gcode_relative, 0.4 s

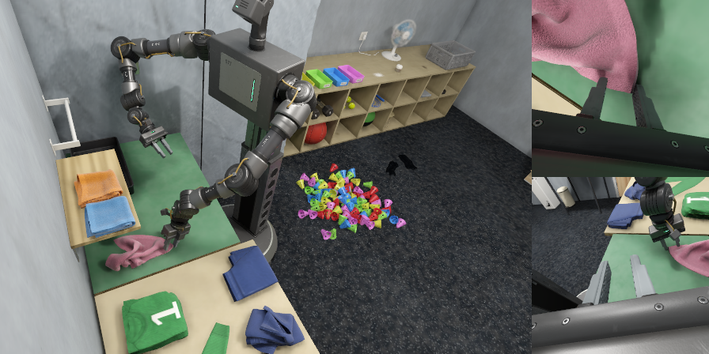R 386 -158 1042, 0 91 -42, 100 0 0, 28. L 573 88 781, 33 -4 -94, -93 12 -34, 36. Base. Camera 1062 803 2058, -61 -39 -69, -64 75 15

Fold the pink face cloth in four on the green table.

T2 G91 G1 X6.9 Y-0.2 Z3.1
